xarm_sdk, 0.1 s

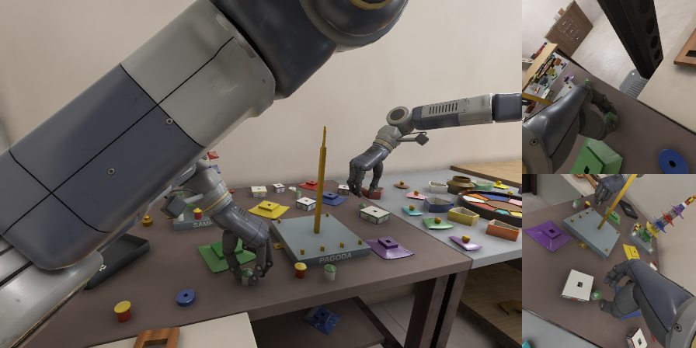R 469 -182 67, 0 0 -100, -5 100 0, 31, tips 15 24 124, 24 70 125, 6 70 125, -10 40 66, -22 39 60. L 258 233 20, 1 0 -100, 42 91 0, 11, tips 15 -33 124, 23 -58 126, 7 -60 125, -10 -43 56, -22 -41 51. Camera -125 319 334, 92 -27 -29, -28 -96 1
right.set_servo_cartesian([468.9, -182.3, 66.8, 179.8, 0.0, -177.1])
right.set_gripper_position(271)
right.move_thumb(14.7, 24.1, 124.3)
right.move_index(23.5, 69.6, 125.2)
right.move_middle(5.9, 69.9, 125.0)
right.move_ring(-10.1, 40.3, 66.0)
right.move_little(-21.7, 39.0, 59.6)
left.set_servo_cartesian([258.2, 233.3, 19.9, 179.8, 0.2, 155.0])
left.set_gripper_position(100)
left.move_thumb(14.8, -32.9, 124.3)
left.move_index(23.5, -57.9, 125.6)
left.move_middle(6.6, -60.5, 125.0)
left.move_ring(-9.7, -43.0, 55.9)
left.move_little(-21.9, -41.5, 51.2)

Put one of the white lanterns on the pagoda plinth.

right.set_servo_cartesian([468.3, -182.0, 66.1, 179.8, -0.1, -175.2])
right.set_gripper_position(273)
right.move_thumb(14.3, 23.7, 124.2)
right.move_index(23.5, 69.8, 125.2)
right.move_middle(5.9, 70.1, 125.1)
right.move_ring(-10.2, 39.9, 65.4)
right.move_little(-21.4, 39.0, 60.3)
left.set_servo_cartesian([258.1, 233.4, 19.9, 179.8, 0.2, 155.0])
left.set_gripper_position(0)
left.move_thumb(17.5, -53.2, 117.2)
left.move_index(21.4, -46.7, 121.6)
left.move_middle(5.7, -52.1, 121.2)
left.move_ring(-9.8, -43.2, 55.7)
left.move_little(-21.6, -41.5, 51.2)
